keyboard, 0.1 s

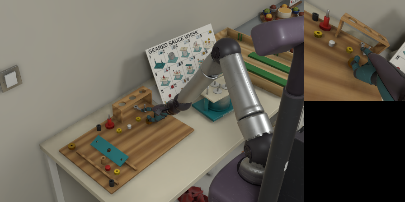R 4 1241 1403, -14 99 -3, -59 -6 80, 0, tips 38 83 86, 27 144 97, 6 40 64, -10 38 59, -21 37 54. Base. Camera 1248, -1 62 79, 100 1 0

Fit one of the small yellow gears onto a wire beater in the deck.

> a8 w10
